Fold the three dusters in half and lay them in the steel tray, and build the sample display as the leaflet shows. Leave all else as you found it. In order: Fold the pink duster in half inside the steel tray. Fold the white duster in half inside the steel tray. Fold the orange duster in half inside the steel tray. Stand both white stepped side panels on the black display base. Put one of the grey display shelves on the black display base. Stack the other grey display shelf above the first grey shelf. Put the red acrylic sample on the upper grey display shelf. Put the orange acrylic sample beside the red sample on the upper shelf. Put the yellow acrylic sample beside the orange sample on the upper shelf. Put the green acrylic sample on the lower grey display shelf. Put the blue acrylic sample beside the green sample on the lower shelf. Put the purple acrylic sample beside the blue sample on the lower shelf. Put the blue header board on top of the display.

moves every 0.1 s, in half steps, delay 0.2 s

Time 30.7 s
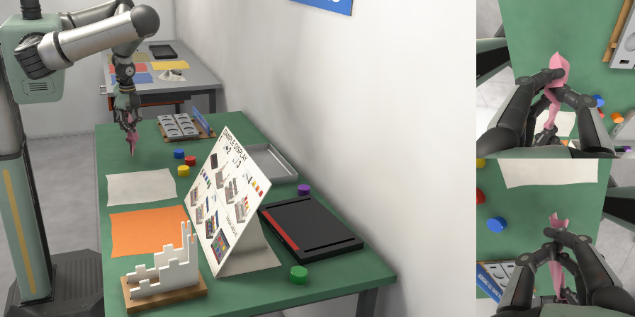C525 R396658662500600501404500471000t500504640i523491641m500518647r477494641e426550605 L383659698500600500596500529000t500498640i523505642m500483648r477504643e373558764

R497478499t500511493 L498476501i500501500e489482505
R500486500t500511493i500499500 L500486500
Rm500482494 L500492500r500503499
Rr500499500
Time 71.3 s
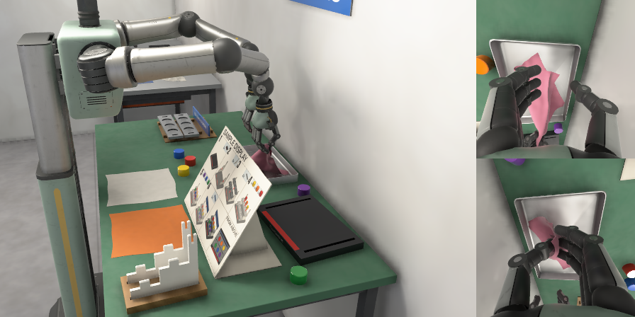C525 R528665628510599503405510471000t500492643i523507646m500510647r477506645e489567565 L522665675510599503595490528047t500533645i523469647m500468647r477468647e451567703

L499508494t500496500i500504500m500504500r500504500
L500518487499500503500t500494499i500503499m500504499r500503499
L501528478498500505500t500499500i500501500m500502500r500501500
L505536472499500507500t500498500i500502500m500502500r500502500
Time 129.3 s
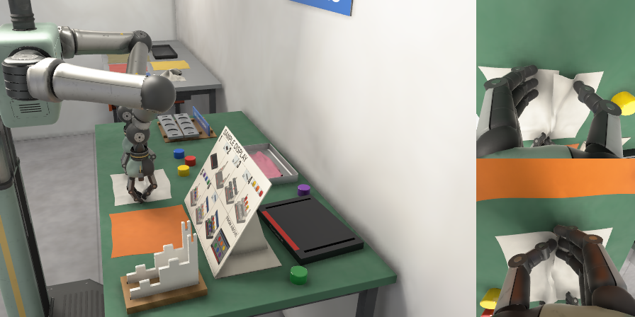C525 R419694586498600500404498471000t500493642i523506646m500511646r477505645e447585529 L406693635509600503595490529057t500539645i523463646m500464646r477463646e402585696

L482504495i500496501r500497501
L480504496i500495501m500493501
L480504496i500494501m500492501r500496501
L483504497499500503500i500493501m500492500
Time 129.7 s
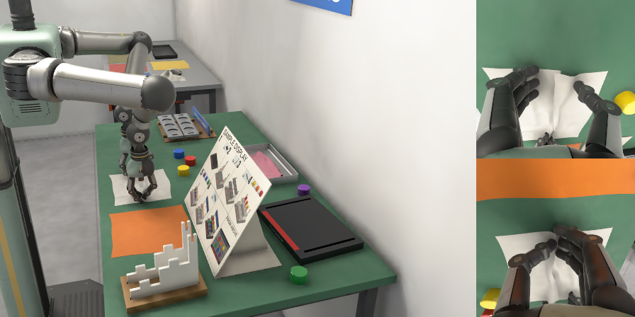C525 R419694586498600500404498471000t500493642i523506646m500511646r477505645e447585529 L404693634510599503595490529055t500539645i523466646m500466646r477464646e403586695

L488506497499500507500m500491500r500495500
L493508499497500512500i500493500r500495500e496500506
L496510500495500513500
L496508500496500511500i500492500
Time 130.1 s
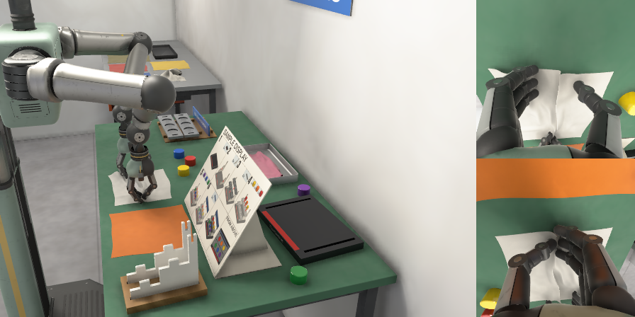C525 R419694586498600500404498471000t500493642i523506646m500511646r477505645e447585529 L402693633508600503595492529059t500539645i523465647m500462646r477464647e403586695

L493506499497500508500i500493501
L496506500i500494501m500496501
Lm500497501
Lm500499501
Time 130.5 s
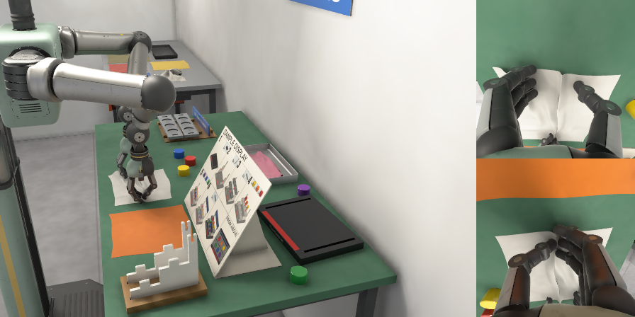C525 R419694586498600500404498471000t500493642i523506646m500511646r477505645e447585529 L402694633499600500596501529061t500539645i523461646m500460646r477462646e402586697

hold
Lt500498500i500500501m500501500r500501500
L498504501t500494500i500506500m500505500r500506500
Rm500498500 L498506501500500500500t500490500i500509500m500509500r500510500
L501506502t500488500i500512500m500512500r500512500
L501506502498500501500t500501500m500512500r500512500
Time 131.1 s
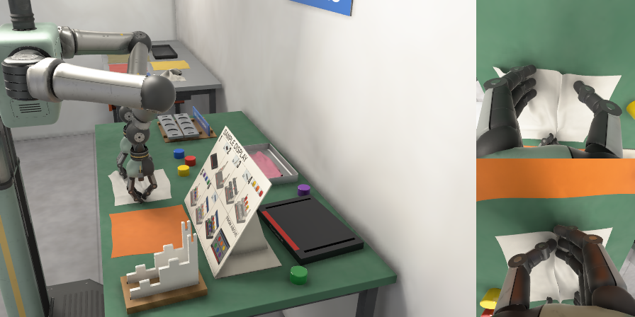C525 R419694586498600500404498471000t500493642i523506646m500511646r477505645e447585529 L402694633499600499596501529062t500539645i523461647m500460647r477460647e402586697

Ri500499500 L503506503499500503500t500502500i500512500m500512500r500512500
Li500513500m500512500r500512500
L503506503i500513499m500512499r500512500
Rt500501500m500498500 L506506504i500502499m500512499r500506499
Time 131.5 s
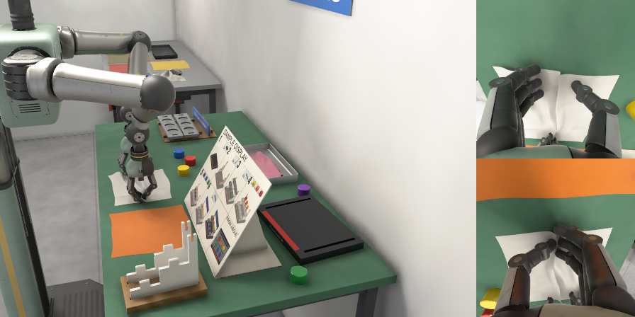C525 R419694586498600500404498471000t500493642i523506646m500510646r477505645e447585529 L402694633498600499596502529046t500535645i523469647m500471647r477475647e401586698

Lm500506500r500505500
L506506504498500501500m500505500
L506506504t500496500i500505499m500501499r500502499
L506506504t500488498i500510498m500505498r500506498
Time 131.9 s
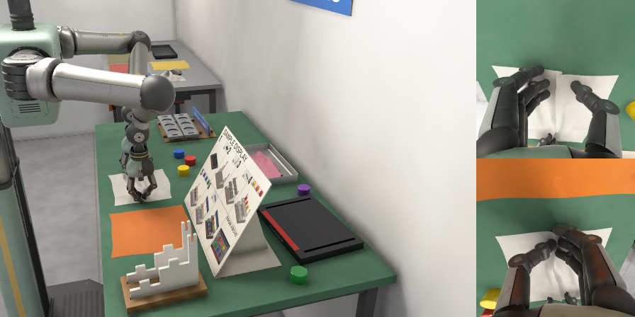C525 R419694586498600500404498471000t500493642i523506646m500510646r477505645e447585529 L403694634497600499596503529032t500534644i523473647m500484646r477485646e401585698

L505506502501500502500t500481495i500514497m500510496r500510496
L503504501500500504500t500479494i500514497m500511496r500512496
L498504501t500481494i500511498m500510497r500510497
L501502502t500487496i500509498m500508498r500509498
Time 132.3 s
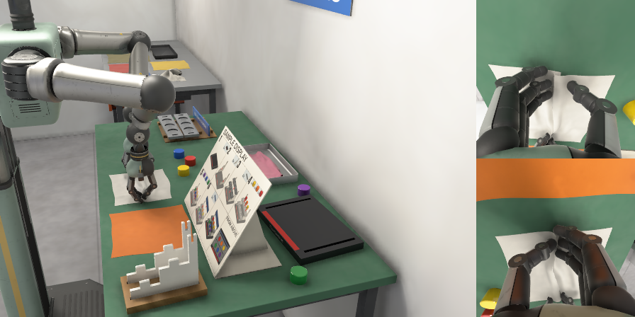C525 R419694586498600500404498471000t500493642i523506646m500510646r477505645e447585529 L404694634497600499596503529020t500526643i523481645m500488645r477490645e401585698

L503500501t500491498i500507499m500507499r500507499
L503498501t500492498i500506499m500509498r500506499
Lr500505499
Lt500493498i500503500m500510498r500504500
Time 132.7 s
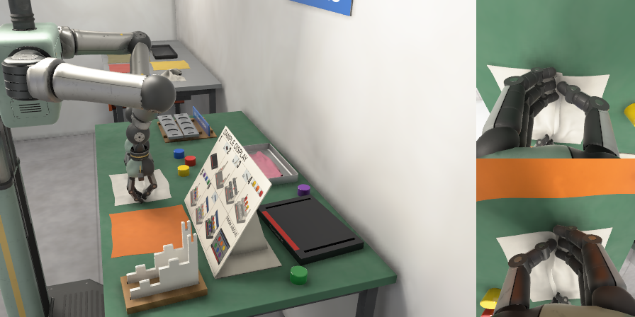C525 R419694586498600500404498471000t500493642i523506646m500511646r477505645e447585529 L405695634495600498596505529000t500511639i523492643m500495643r477500642e401586698

Lt500496499i500500501m500509498r500502501
L501502502500500500500t500498500i500499502m500507499r500500501
Lt500501501i500497502m500506499r500499502
Lt500503502i500497502m500505500r500498502
hold
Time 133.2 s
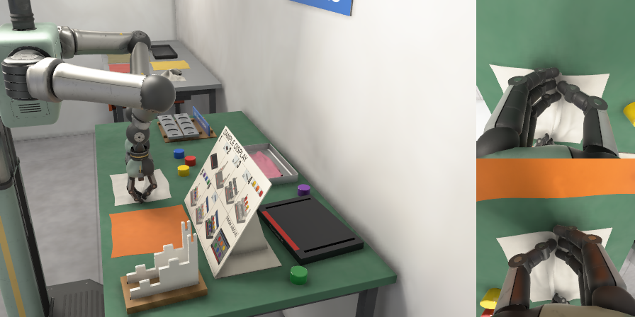C525 R419694586498600500404498471000t500493642i523506646m500511646r477505645e447585529 L405694634495600498596505529000t500512641i523496643m500495645r477505643e401585698

Lt500501501i500499501
Lm500505499
Lt500499500i500501500
Lm500506499
hold
Lr500501500
R500502500 L503504501i500501500
R500500500 L503502501
R500494500 L501496502
R500488500 L500490500501500497500
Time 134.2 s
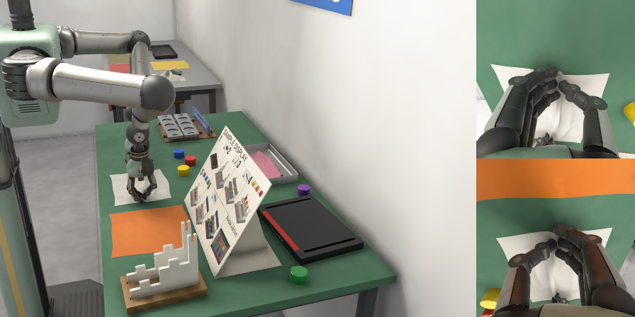C525 R419693586498600500404498471000t500493642i523506646m500510646r477505645e447585529 L405694634495600498596506529000t500514643i523494645m500496647r477503645e401585699

R498484501m500497499 L497484499500500496500m500505498
R496482500501500497500t500502500 L495480498t500498499
R496480500 L495480498501500497500
R498480501 L497482499501500497500
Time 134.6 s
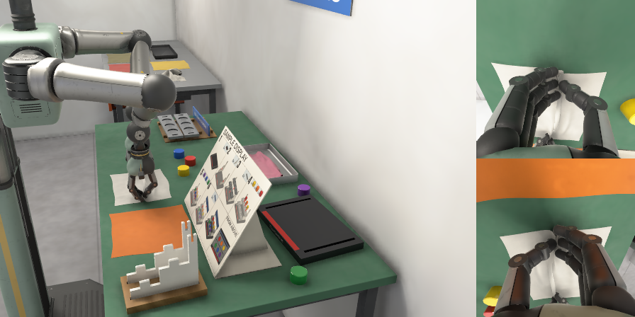C525 R419692586498600500404498471000t500493643i523506646m500510646r477505645e447584529 L405692634496600499596505529000t500514643i523495645m500497647r477504645e401584699

R500482500i500499500r500499500 L497484499501500497500
R499482498m500496499 L498482501501500497500
R497484499499500498500t500502499 L497482499501500497500
R498486501r500499500 L497486499501500497500
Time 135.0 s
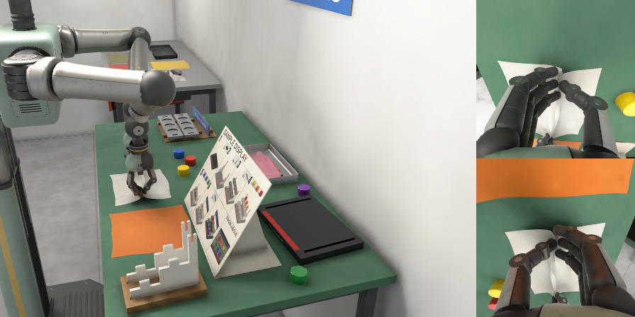C525 R419688586499600500404499471000t500493643i523505646m500511646r477504645e447581528 L405688634498600499596502529000t500514643i523495645m500497647r477504645e401582699

R498490501i500499500 L497492499
hold
Rt500503499 L497498499
hold
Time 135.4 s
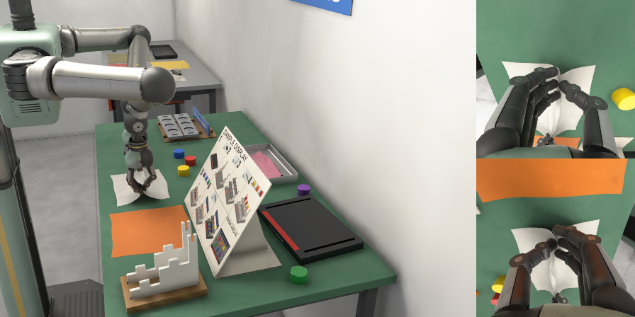C525 R419685586500600500404500471000t500493643i523505646m500510647r477503645e447579528 L405685634500600500596500529000t500514643i523495645m500497647r477504645e401580699

L498498501
Rr500499500
hold
hold
Rm500495499
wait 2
Ri500499500
hold
Rt500504499
hold
Rr500499500
Rm500495498
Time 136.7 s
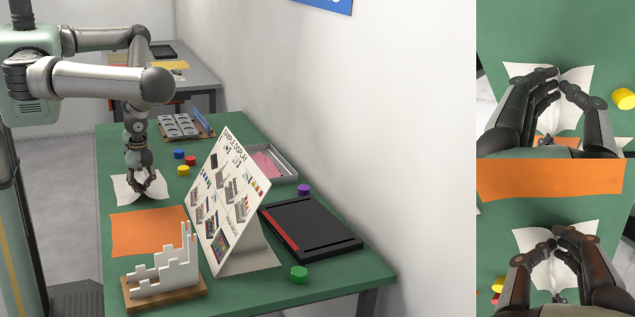C525 R419685586500600500404500471000t500493644i523503646m500510647r477503645e447579528 L405685634500600500596500529000t500514643i523495645m500497647r477504645e401580699

Ri500499500
Rt500504498m500494498
hold
hold
Rr500499500
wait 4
R498494501 L497494499
R498488501 L497488499
R498480501 L497480499
R497474499 L497474499
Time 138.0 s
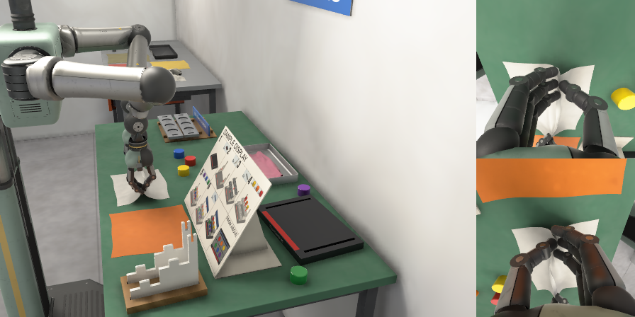C525 R419685586500600500404500471000t500493644i523502646m500510647r477501646e447579528 L405685634500600500596500529000t500514643i523495645m500497647r477504645e401579699

R498466501 L496466500e498472501
R498462501 L496462500
R498460501 L497460499
R500460500 L497458499
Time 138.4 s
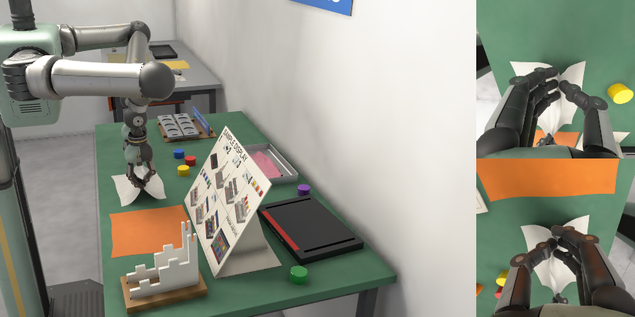C525 R419679587500600500404500471000t500493644i523502646m500510647r477501646e447575527 L404679634500600500596500529000t500514643i523495645m500497647r477504645e401575699

R498460501e497466497 L496460500
R498462501 L497460499
R498460501 L497460499
R500460500 L497460499e494456496
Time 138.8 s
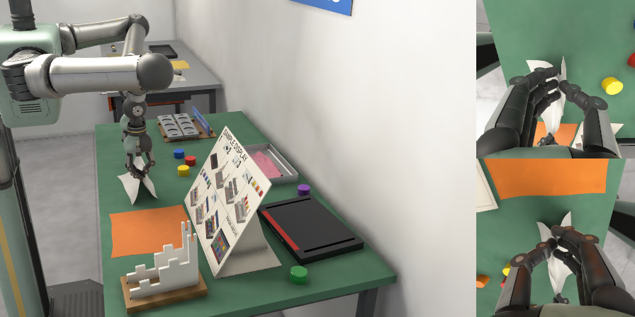C525 R419671587500600500404500471000t500493644i523502646m500510647r477501646e446569526 L404671634500600500596500529000t500514643i523495645m500497647r477504645e400569700

R500460500e492458497 L497460497e492442493
R498462501e490448502 L497460497e491450495
R498464501e491458500 L497464499
R499468503 L498468501
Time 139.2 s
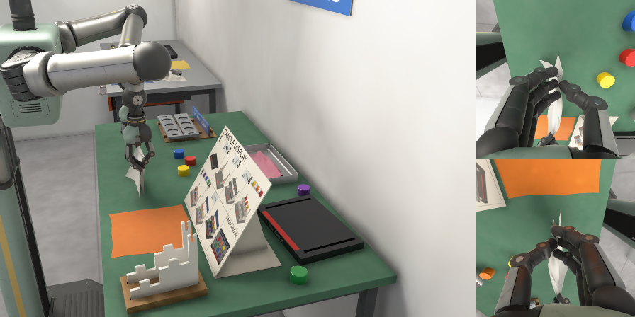C525 R420662587500600500404500471000t500493644i523502646m500510647r477501646e445561525 L404662634500600500596500529000t500514643i523495645m500497647r477504645e398559700

R498478501 L496478500
R498486501 L497486499
hold
hold
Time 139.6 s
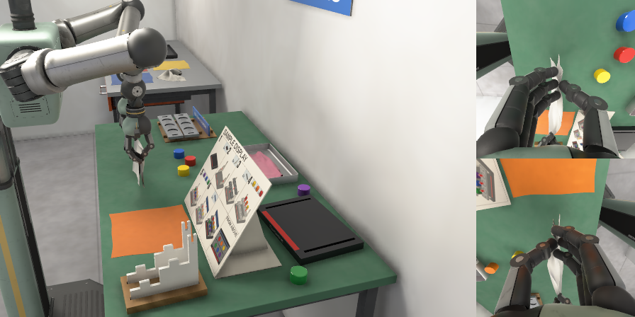C525 R420656587500600500404500471000t500494644i523502646m500511648r477501646e443555525 L404656634500600500596500529000t500514643i523495645m500497647r477504645e397554700

hold
hold
hold
hold
